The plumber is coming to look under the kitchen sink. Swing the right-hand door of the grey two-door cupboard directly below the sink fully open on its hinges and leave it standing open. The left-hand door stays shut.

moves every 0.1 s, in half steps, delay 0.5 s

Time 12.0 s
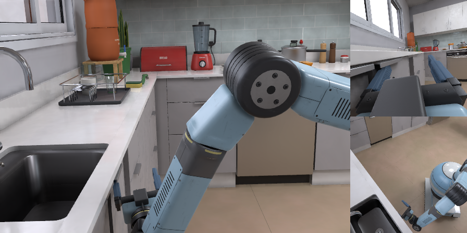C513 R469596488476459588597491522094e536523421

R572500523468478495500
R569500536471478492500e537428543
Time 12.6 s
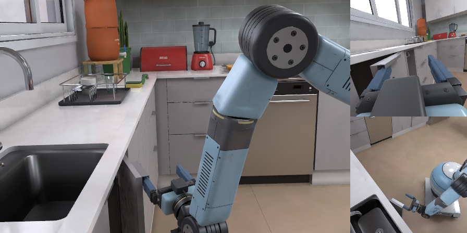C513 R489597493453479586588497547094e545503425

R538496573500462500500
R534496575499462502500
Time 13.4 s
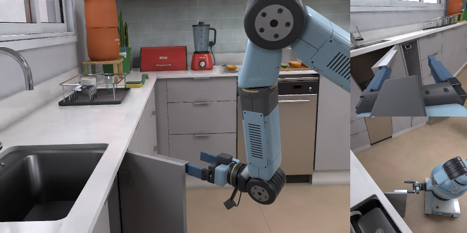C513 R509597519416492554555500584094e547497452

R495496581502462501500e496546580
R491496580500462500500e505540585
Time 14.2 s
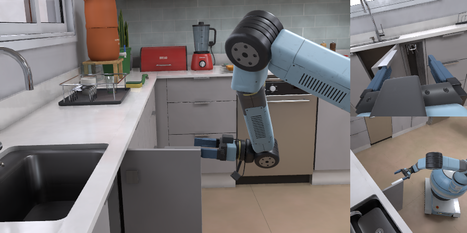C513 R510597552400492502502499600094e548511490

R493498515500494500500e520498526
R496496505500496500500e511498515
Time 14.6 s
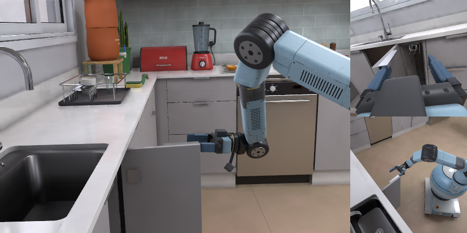C513 R507597562402491485485500599094e557511507

hold
hold
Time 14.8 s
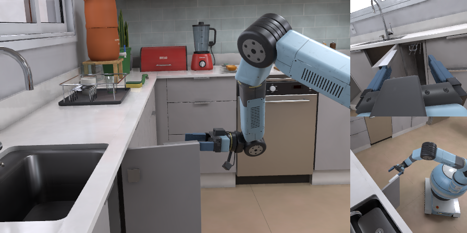C513 R506597563402491482482500598094e559511510

R513500503e515492513
R529504503498504499500e532482527
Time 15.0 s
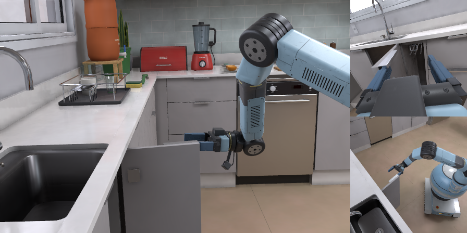C513 R506597563402491481481499598094e560511511

R552508506501504493500e549470538
R568510512503502484500e564460542
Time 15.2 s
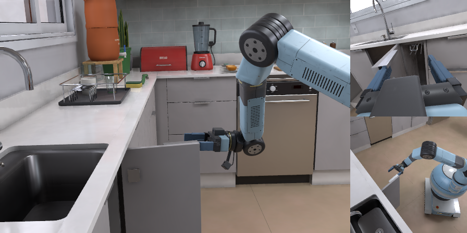C513 R506597563402491481481499598094e560511511

R587508520505500475500e564454532
R595510523505498468500e547458512
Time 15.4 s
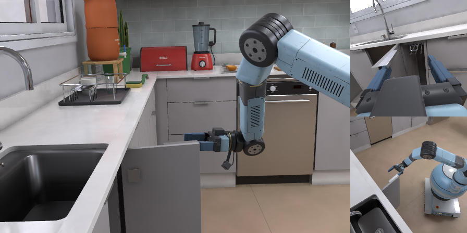C513 R507597564402491481481499598094e561510512

R589508521505498468500
R576506521504500473500
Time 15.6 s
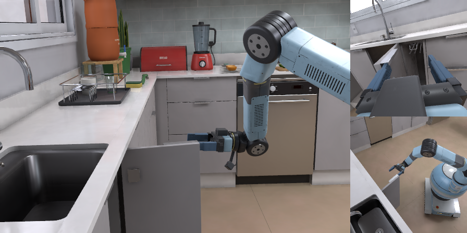C513 R512598564402493483483500599094e566507516

R553504515502500478500
R531500510501500486500
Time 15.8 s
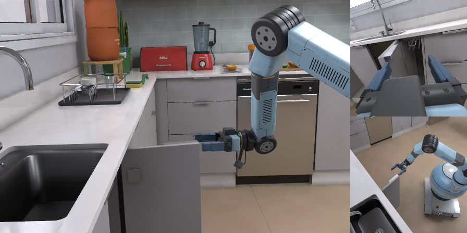C513 R521599566401502483483500599094e573503520

R515500504
hold
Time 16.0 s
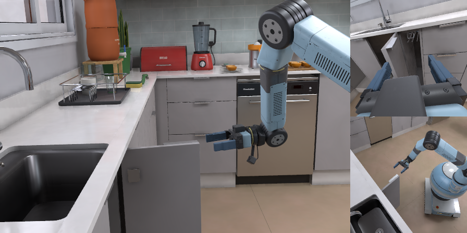C513 R531601568402513483483500598094e576499520

hold
hold
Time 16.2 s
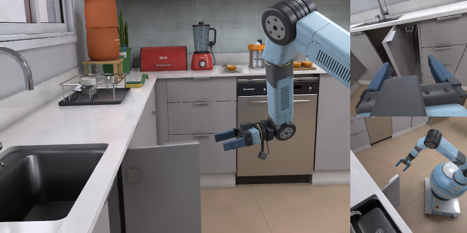C513 R537601570404522483483500599094e578497519

hold
hold
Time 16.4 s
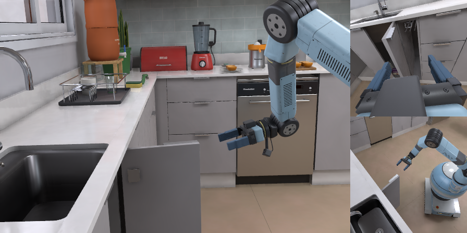C513 R538601570404524483483501599094e578496519

R498498499
hold
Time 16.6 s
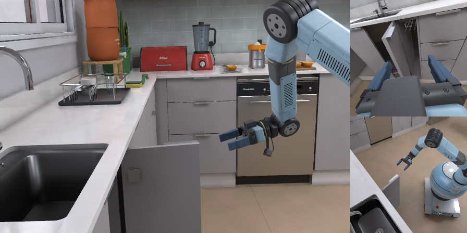C513 R539601571404524483483501599094e578496519

hold
hold
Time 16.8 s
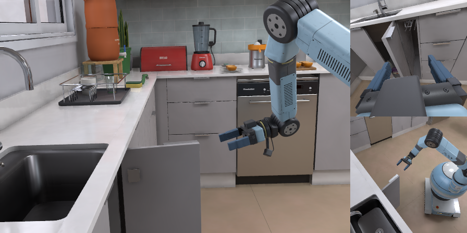C513 R539601571404524483483501599094e578496519

hold
hold
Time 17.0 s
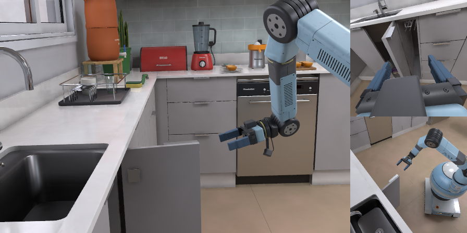C513 R538601570404524483483501599094e578496519

hold
hold
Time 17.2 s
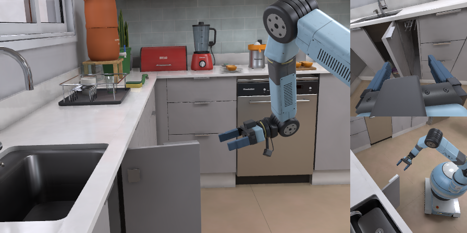C513 R538601570404524483483501599094e578496519

hold
hold
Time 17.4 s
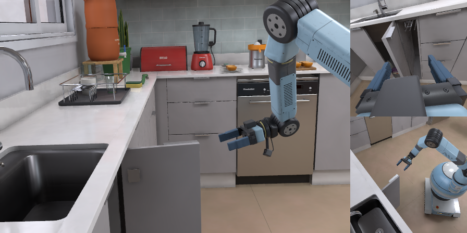C513 R538601570404524483483501599094e578496519

hold
hold
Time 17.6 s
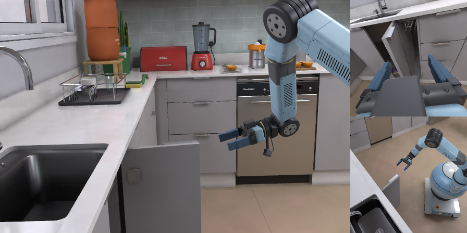C513 R538601570404524483483501599094e578496519

hold
hold
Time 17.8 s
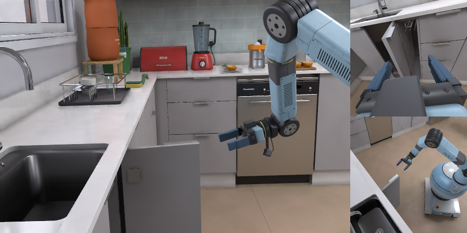C513 R538601570404524483483501599094e578496519

hold
hold
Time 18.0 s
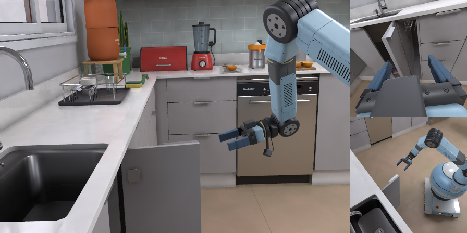C513 R538601570404524483483501599094e578496519

hold
hold
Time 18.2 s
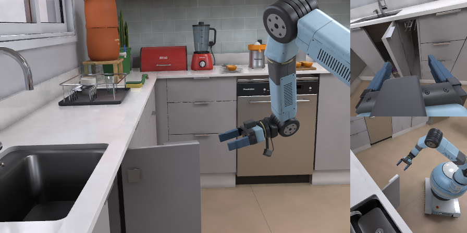C513 R538601570404524483483501599094e578496519

hold
hold
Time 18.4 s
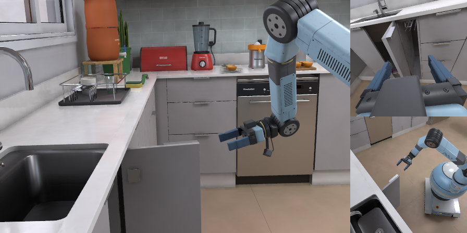C513 R538601570404524483483501599094e578496519

done
